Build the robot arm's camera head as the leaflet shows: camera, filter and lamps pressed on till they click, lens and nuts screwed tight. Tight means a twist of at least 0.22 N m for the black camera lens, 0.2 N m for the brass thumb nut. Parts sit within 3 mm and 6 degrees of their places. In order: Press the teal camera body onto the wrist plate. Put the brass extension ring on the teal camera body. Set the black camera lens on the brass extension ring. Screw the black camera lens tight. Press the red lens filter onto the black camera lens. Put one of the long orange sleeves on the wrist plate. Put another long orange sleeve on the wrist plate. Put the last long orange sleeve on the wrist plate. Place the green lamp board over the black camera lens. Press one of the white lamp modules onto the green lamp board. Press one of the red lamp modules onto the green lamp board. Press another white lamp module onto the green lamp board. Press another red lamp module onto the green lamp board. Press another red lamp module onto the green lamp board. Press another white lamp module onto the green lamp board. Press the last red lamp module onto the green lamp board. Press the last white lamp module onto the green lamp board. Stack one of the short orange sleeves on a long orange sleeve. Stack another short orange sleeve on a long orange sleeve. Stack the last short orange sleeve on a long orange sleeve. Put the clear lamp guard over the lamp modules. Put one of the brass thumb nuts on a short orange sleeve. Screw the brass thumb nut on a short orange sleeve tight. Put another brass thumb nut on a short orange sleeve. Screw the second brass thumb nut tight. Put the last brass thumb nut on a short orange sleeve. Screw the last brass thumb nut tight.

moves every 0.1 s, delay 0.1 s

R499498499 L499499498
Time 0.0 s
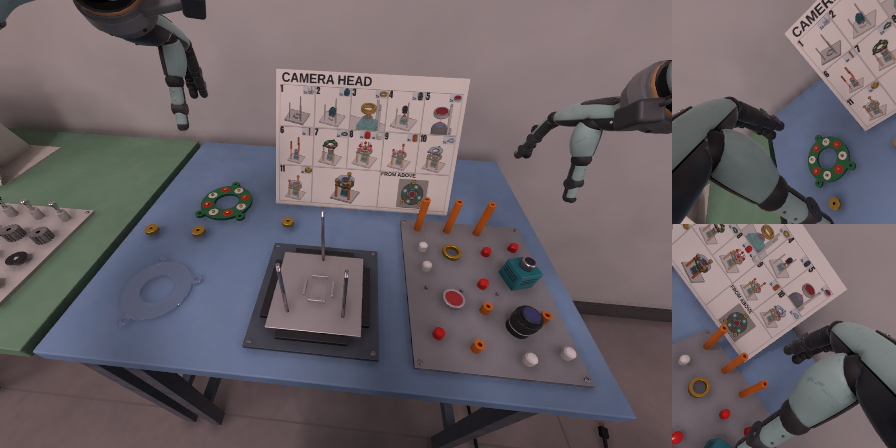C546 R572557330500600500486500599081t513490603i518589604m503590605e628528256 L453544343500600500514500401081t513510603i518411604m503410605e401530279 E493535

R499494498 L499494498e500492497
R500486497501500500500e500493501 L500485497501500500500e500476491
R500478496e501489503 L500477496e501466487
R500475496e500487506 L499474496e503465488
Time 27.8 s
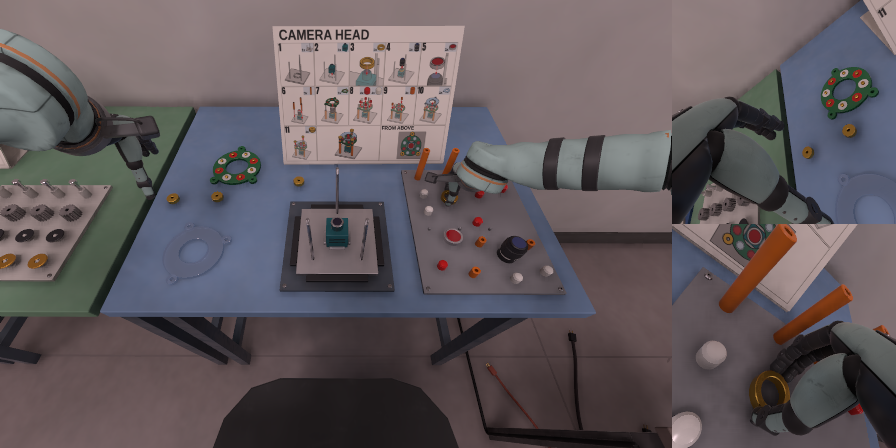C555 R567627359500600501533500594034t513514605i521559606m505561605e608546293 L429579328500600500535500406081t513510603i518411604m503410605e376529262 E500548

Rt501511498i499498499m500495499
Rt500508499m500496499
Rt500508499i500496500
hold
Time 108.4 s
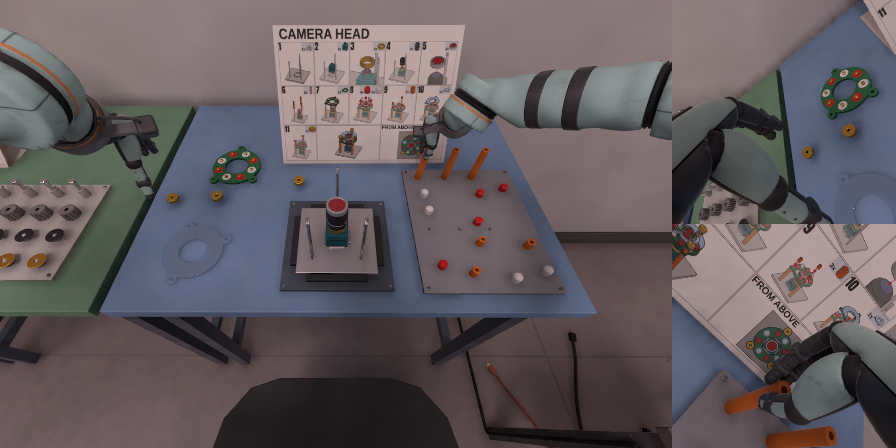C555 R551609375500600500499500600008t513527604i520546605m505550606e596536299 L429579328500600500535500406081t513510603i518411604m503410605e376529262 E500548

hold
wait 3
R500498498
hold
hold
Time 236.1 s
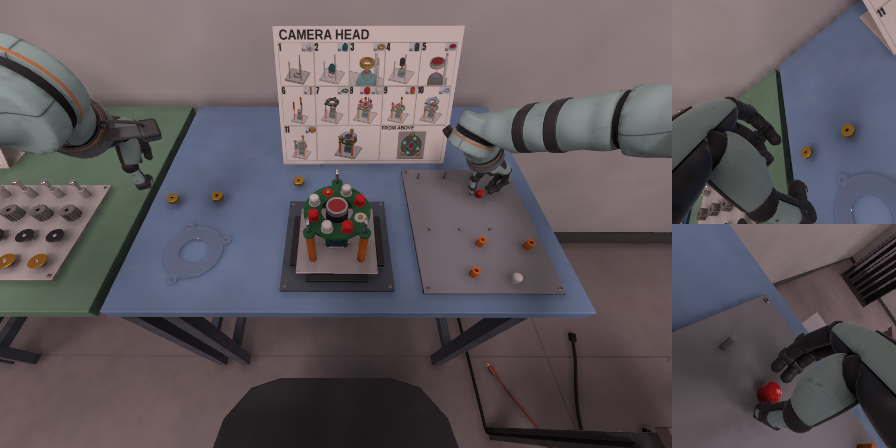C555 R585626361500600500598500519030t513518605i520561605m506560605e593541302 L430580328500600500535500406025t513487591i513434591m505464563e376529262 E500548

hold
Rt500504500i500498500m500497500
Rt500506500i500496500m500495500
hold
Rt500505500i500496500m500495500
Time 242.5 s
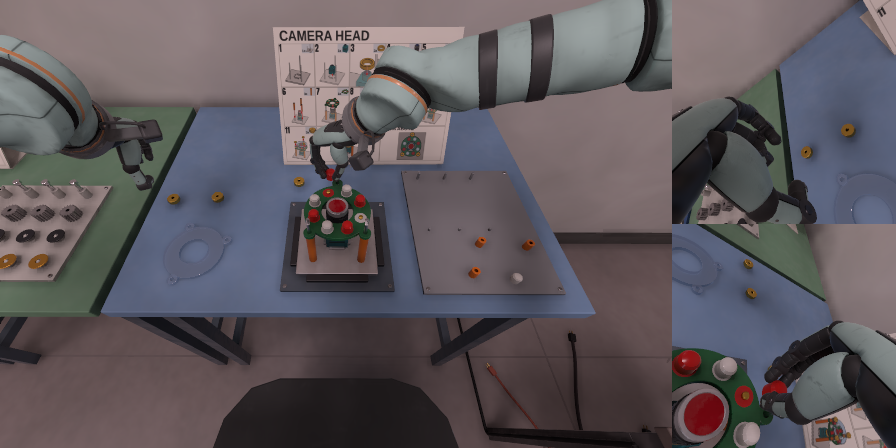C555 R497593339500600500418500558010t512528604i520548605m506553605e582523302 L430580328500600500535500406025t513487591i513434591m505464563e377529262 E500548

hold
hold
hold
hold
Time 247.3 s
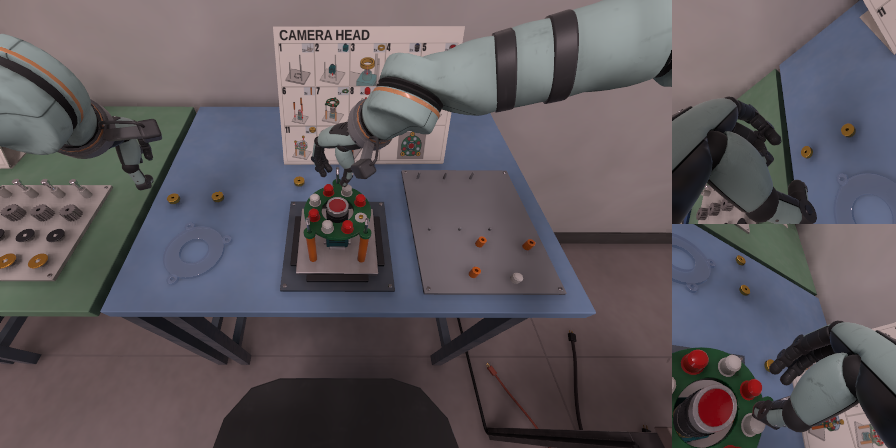C555 R501589336500600503425498566027t513519605i520558605m505559605e584519300 L430580328501600500535500406025t513487591i513434591m505464563e377529262 E500548

R527503491500518501500e514497492
R527505491500519500500t500498500i500502500m501502500e514499493
R527505490499519500500e513502494
R527505490499519500500e511501494
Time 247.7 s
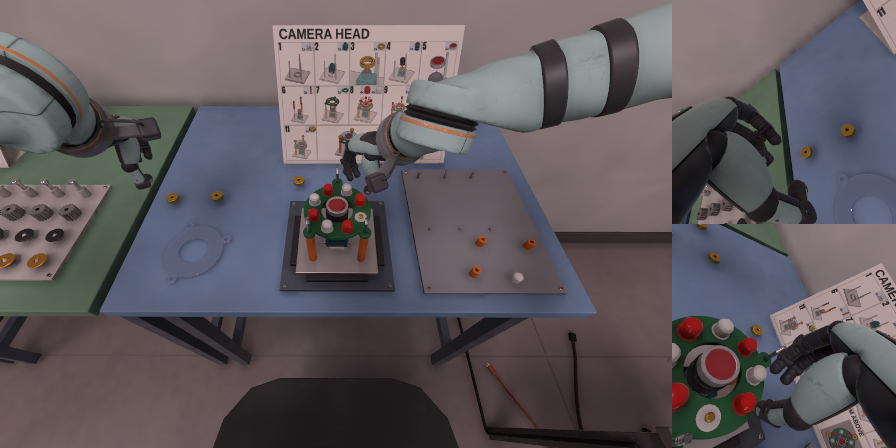C555 R512590332500600503446498584027t513519605i520559605m505559605e591516295 L430580328501600500535500406025t513487591i513434591m505464563e376529262 E500548

R527505490500519500500m500501500
R527506490500519500500
R527505491499518499500
R527505491499519499500
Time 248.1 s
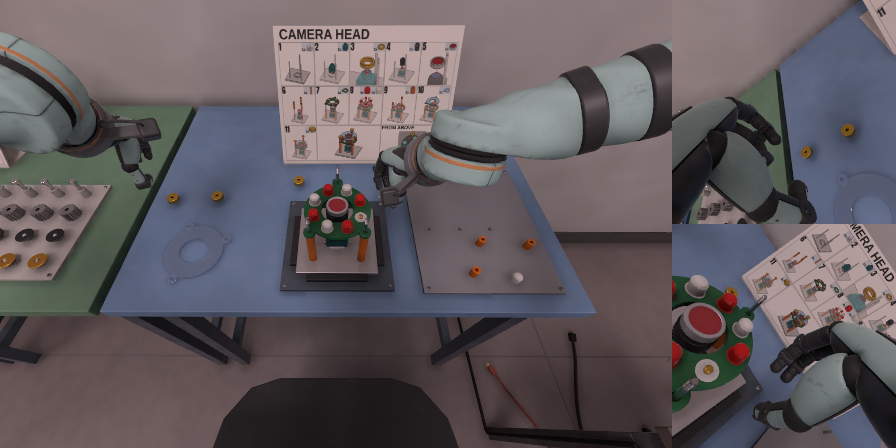C555 R524593329500600502472498596030t513518605i520560605m506561605e597517292 L430580328501600500535500406025t513487591i513434591m505464563e376529262 E500548

R527505490499519500500
R527505490499519500500
R527506491500519499500
R527506491500519499500
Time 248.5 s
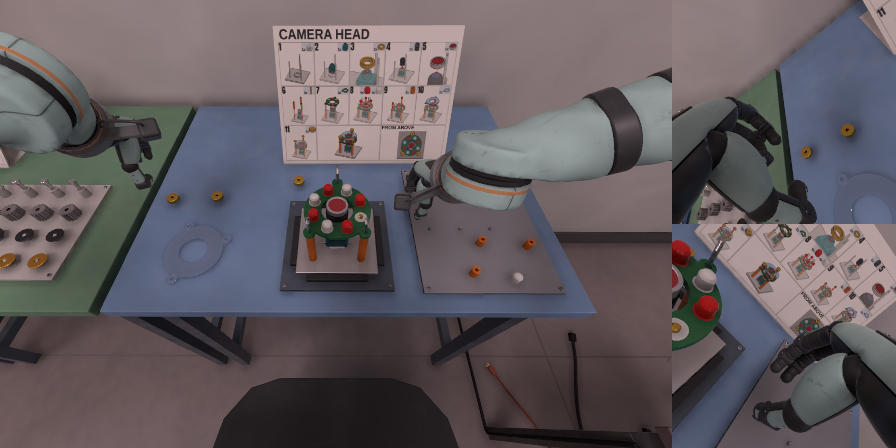C555 R536596325500600501501499600030t513518605i520560605m506561605e601517289 L430580328501600500535500406025t513487591i513434591m505464563e376529262 E500548

R526507491499518500500
R526507491499518500500
R526508490500519500500
R526508491500519499500
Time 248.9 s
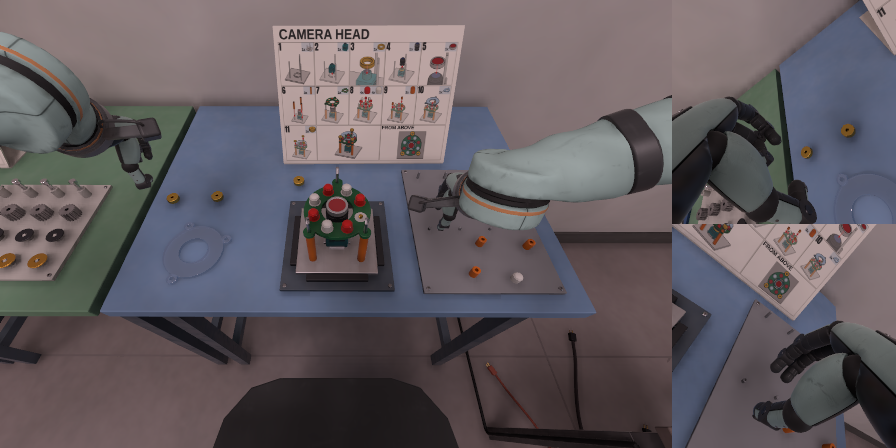C555 R548600322499600501529500596030t513518605i520560605m506561605e605518287 L430580328501600500535500406025t513487591i513434591m505464563e376529262 E500548

R525509491499519499500
R525509491499519500500
R525510491500519500500
R525511491500519499500
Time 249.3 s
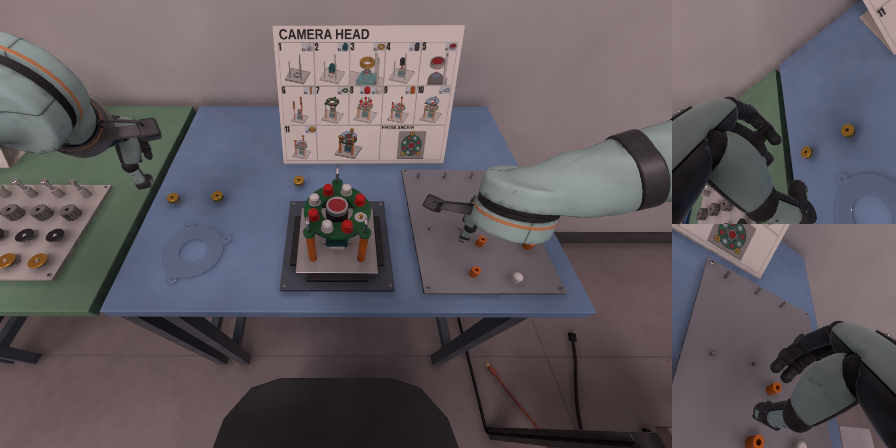C555 R559604318499600500556500583030t513518605i520560605m506561605e608521286 L430580328501600500535500406025t513487591i513434591m505464563e376529262 E500548

R525511491500519499500
R524511492500519499500
R524512492500518500500
R524512491500518500500
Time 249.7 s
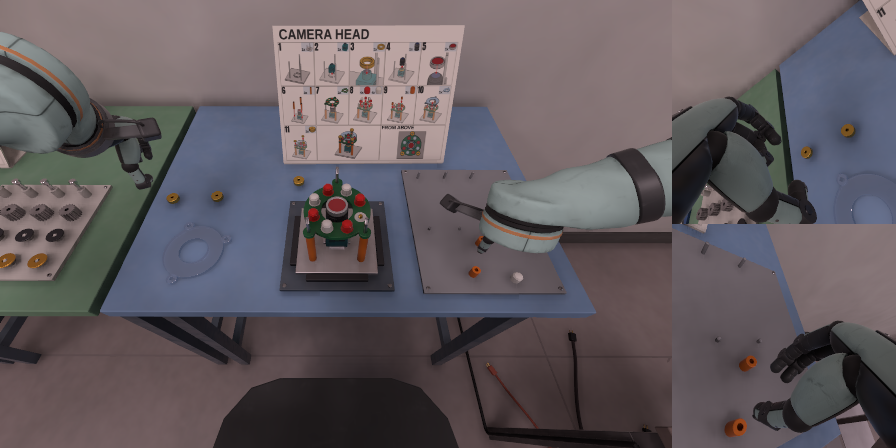C555 R570610315500600500577500563030t513518605i520560605m506561605e611524285 L429580328500600500535500406025t513487591i513434591m505464563e376529262 E500548

R524512491500519499500
R524512491500519499500
R524512491500519500500
R524511492500518500500
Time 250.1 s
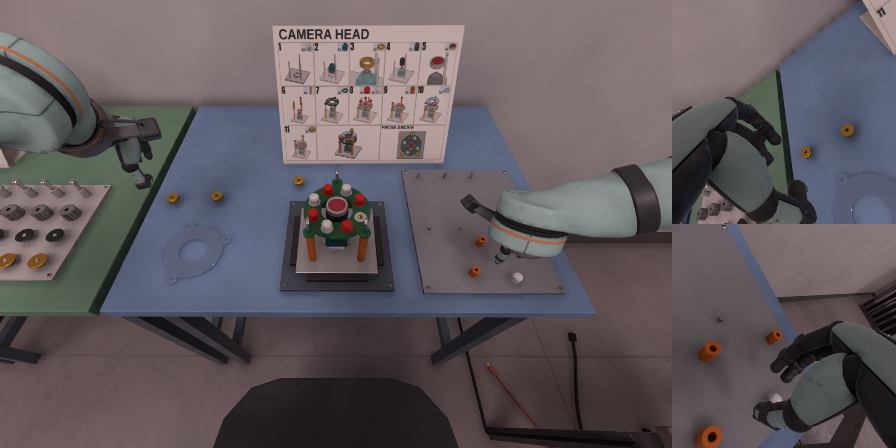C555 R580616311500600500592500539030t513518605i520560605m506561605e614528282 L429580328500600500535500406025t513487591i513434591m505464563e376529262 E500548

R520509493500515500500
R514506494500511500500
R507503496500506499500
hold
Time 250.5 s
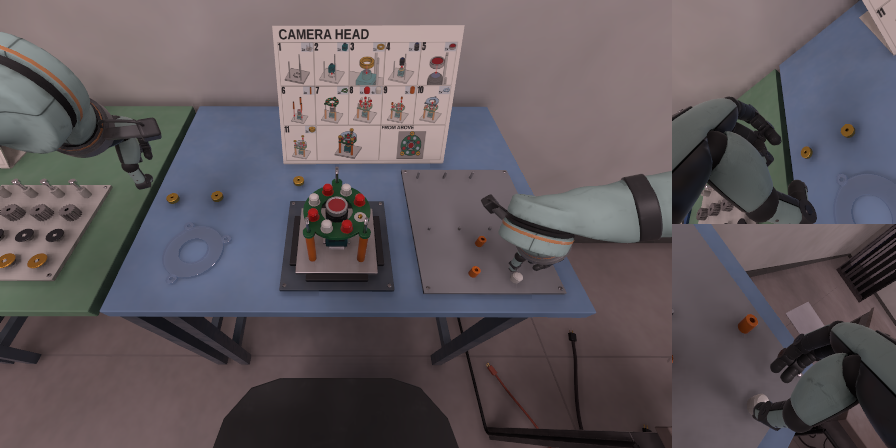C555 R588620309500600500598500519030t513518605i520560605m506561605e618531280 L429580328500600500535500406025t513487591i513434591m505464563e376529262 E500548

R500498500
hold
R500500499
R499506496500500501500
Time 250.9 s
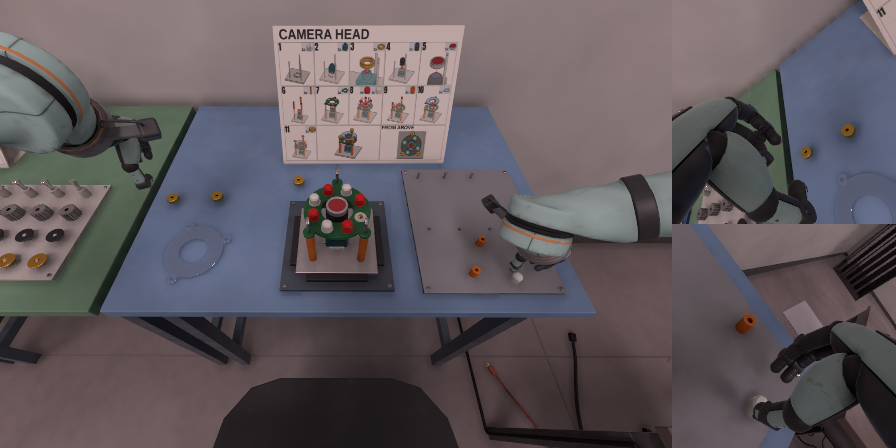C555 R588620309501600500598499518030t513518605i520560605m506561605e618531280 L430580328500600500535500406025t513487591i513434591m505464563e376529262 E500548

R498512494
R499513495
R500511498
R500506499
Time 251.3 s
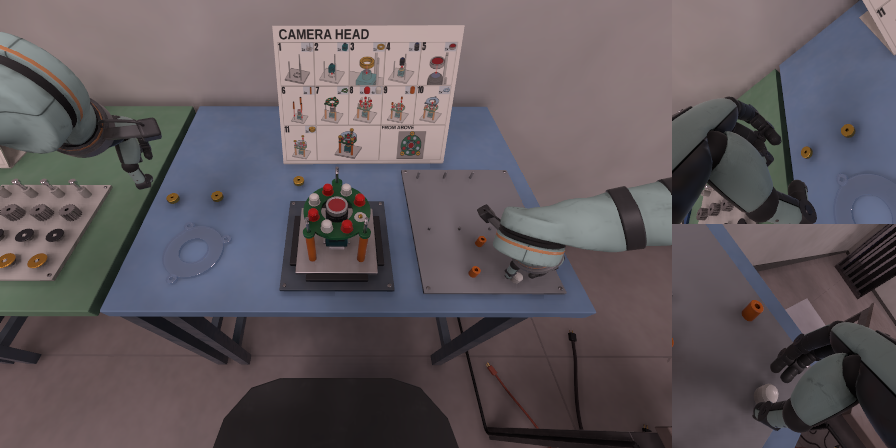C555 R588625308500600500598500518030t513518605i520560605m506561605e617534281 L429580328500600500535500406025t513487591i513434591m505464563e376529262 E500548

R500501499
hold
Rt500504500i500498500m500497500
Rt500506500i500496500m500495500
Rt500506500i500496500m500495500
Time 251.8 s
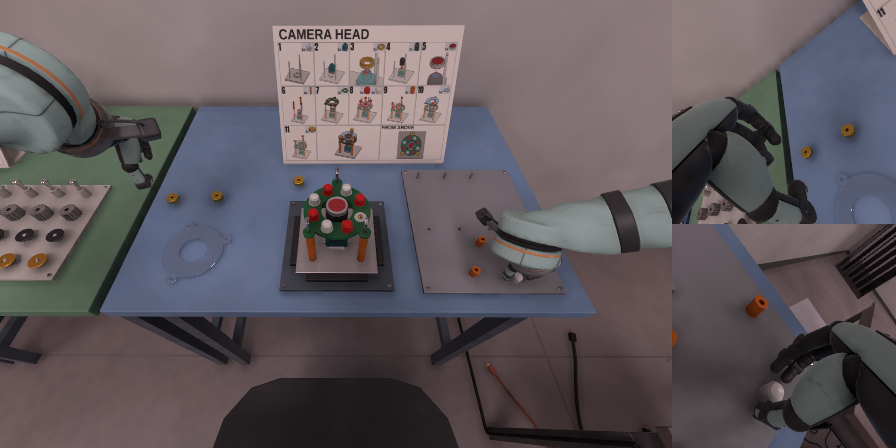C555 R588626308500600500598500518027t513520605i520559605m506559605e617536282 L429580328500600500535500406025t513487591i513434591m505464563e376529262 E500548

Rt500506500i500496500m500494500
Rt500505500i500496500m500494500
Rt500505500i500496501m500494500
Rt499502499i500496500m500499499
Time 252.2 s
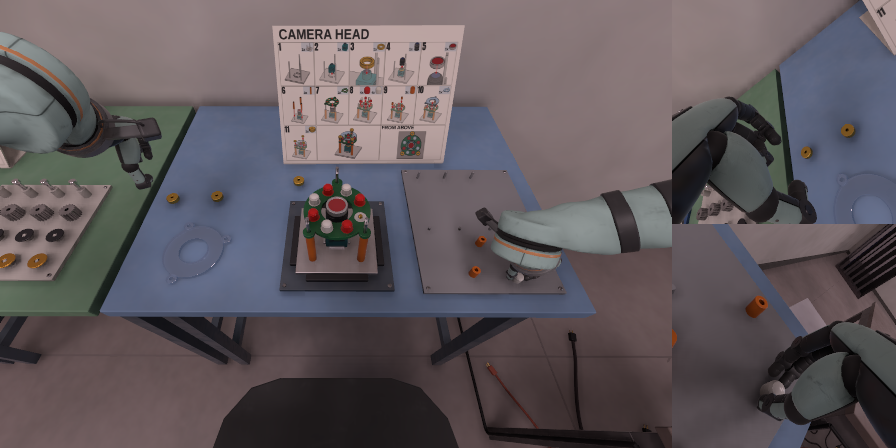C555 R588626308500600500598500518015t513526605i520554605m506553606e617536282 L429580328500600500535500406025t513487591i513434591m505464563e376529262 E500548

Rt499500499i500494500m500500499
Ri500493499
hold
Ri499494500
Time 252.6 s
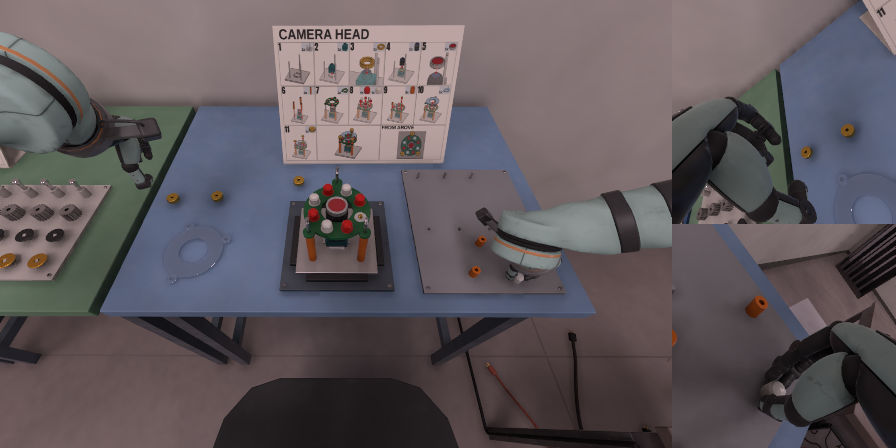C555 R588626308500600500598500518013t512525604i521548605m506553605e617536282 L429580328500600500535500406025t513487591i513434591m505464563e376529262 E500548

Rt501504499i499499499m500498499
Rt501508498i499499499m500497499
Rt501507498
hold
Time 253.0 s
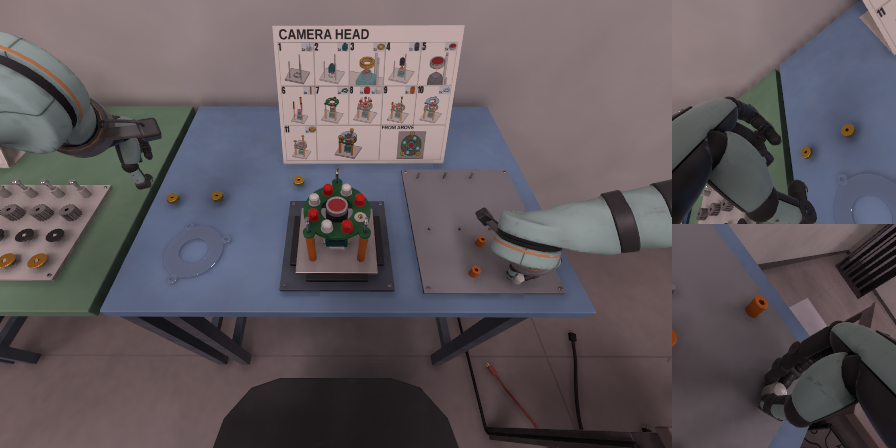C555 R588626308500600500598500518010t513527604i520547605m506553605e617536282 L429580328500600500535500406025t513487591i513434591m505464563e376529262 E500548

Rt501506499i499497499m499496499
hold
Rt500506499
hold
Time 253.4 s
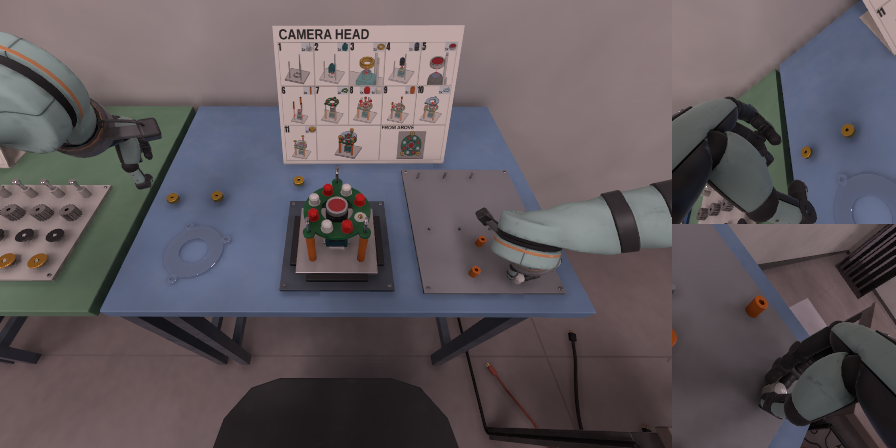C555 R588626308500600500598500518010t513527604i520547605m505553605e617536282 L429580328500600500535500406025t513487591i513434591m505464563e376529262 E500548

hold
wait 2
R499499500
hold
hold
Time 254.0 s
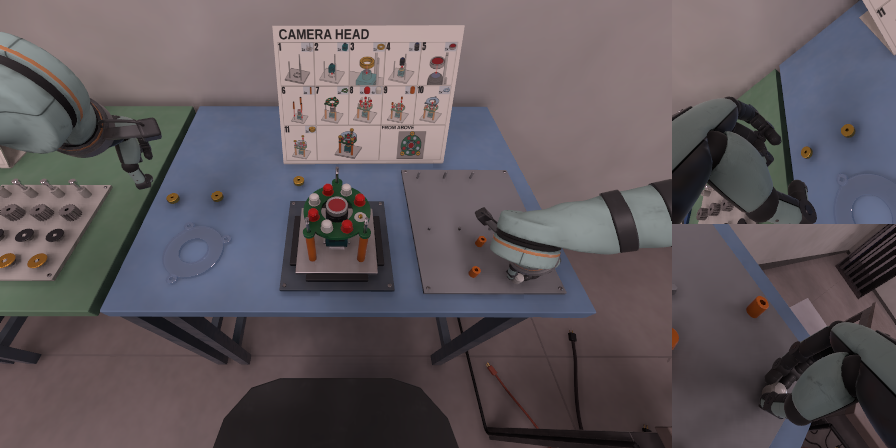C555 R588627308500600500598500518010t513527604i520546605m505553605e617536282 L429580328500600500535500406025t513487591i513434591m505464563e376529262 E500548

hold
R500489499
R498479500
R486473506500499500500t499506498i500498499
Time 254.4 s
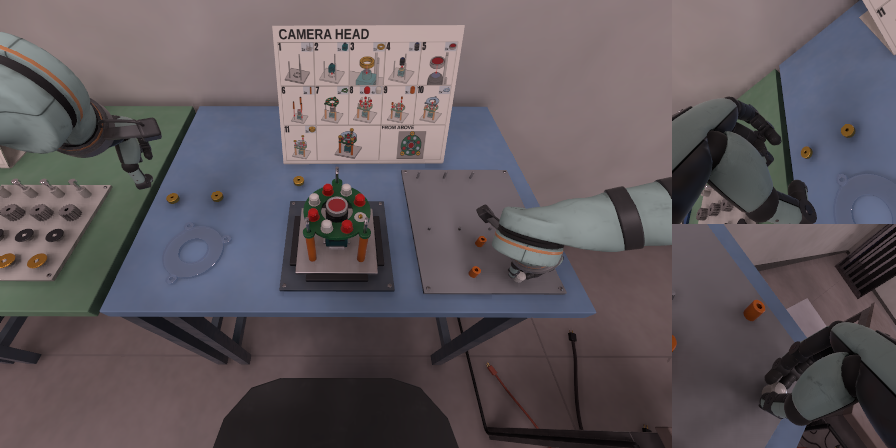C555 R587624308500600500598500518010t513527604i520546605m505553605e617535282 L429580328500600500535500406025t513487591i513434591m505464563e376529262 E500548

R473470513500498500500
R464469518500497500500t499507498m500495498
R459470520500497500500t500508498
R457471520500498500500t499506498i500499500
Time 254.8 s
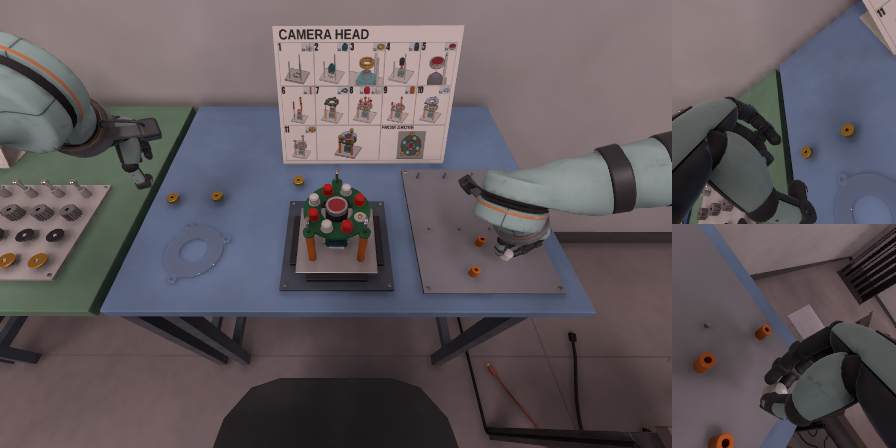C555 R575611314500600500598500522009t512528604i520546604m505553605e611528286 L429580328500600500535500406025t513487591i513434591m505464563e376529263 E500548

R458472520500498500500
R458472520500497500500t500507498i499498500
R458472519500497501500t500509497m500494497
R456476516501497501500
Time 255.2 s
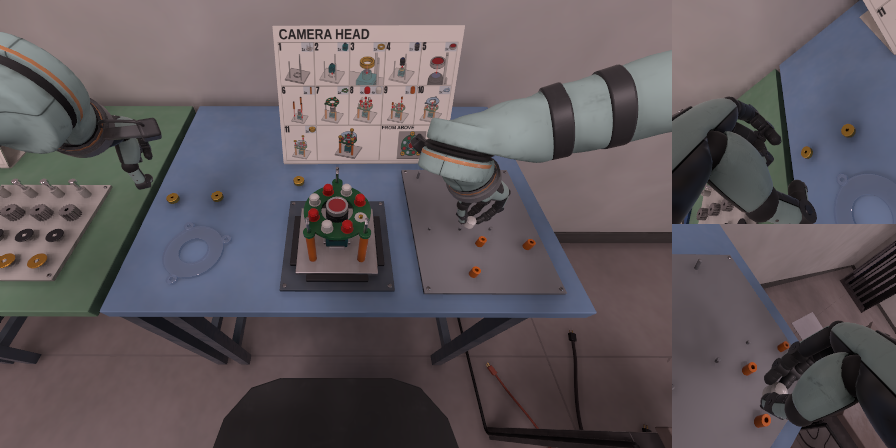C555 R556599323500600500597500525009t512528604i520546605m505553605e596522295 L430580328500600500535500406025t513487591i513434591m505464563e376529262 E500548

R452481512501497500500t500510497i500497499m500493497
R449488507500497500500
R447496501500496501500
R448503495
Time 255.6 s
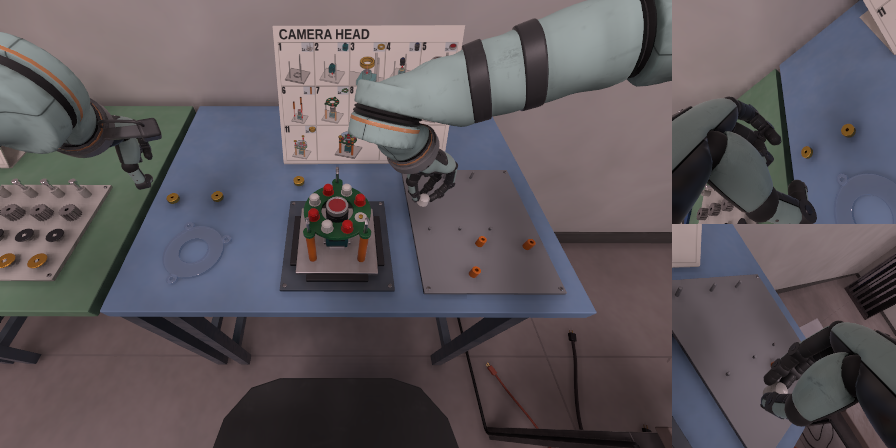C555 R534592328500600500596500530008t512528604i520545605m505553605e578518301 L430580328500600500535500406025t513487591i513434591m505464563e376529262 E500548

R451507492501497501500
R459508492
R470506493500498501500
R485503496
